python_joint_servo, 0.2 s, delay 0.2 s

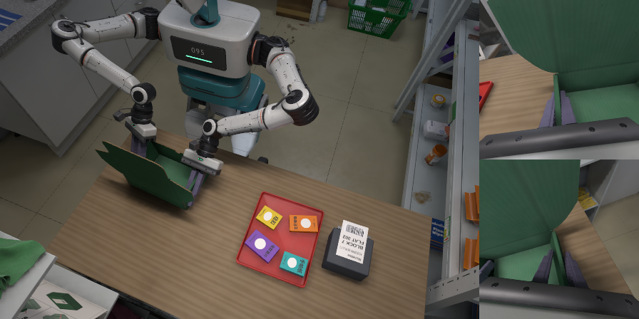R joints 111 26 -113 115 -112 72 -56, 506 -96 54, 52 -5 -85, -43 -87 -22, 30. L joints 105 33 -127 121 -154 64 -70, 561 126 24, 79 -7 -60, -8 -100 0, 9. Torso joints 271. Base. Camera 933 465 1004, -50 -20 -84, -36 93 -1
right.servo_j([1.933, 0.462, -1.975, 2.013, -1.947, 1.265, -0.983])
right.gripper.move(0.030)
left.servo_j([1.838, 0.575, -2.220, 2.103, -2.680, 1.117, -1.216])
left.gripper.move(0.009)
torso.move(0.271)
base.move(0.000, 0.000, 0.000)

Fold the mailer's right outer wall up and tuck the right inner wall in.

right.servo_j([1.908, 0.359, -2.192, 2.101, -2.438, 1.317, -1.005])
right.gripper.move(0.024)
left.servo_j([1.788, 0.564, -2.238, 2.087, -2.758, 1.132, -1.175])
left.gripper.move(0.000)
torso.move(0.270)
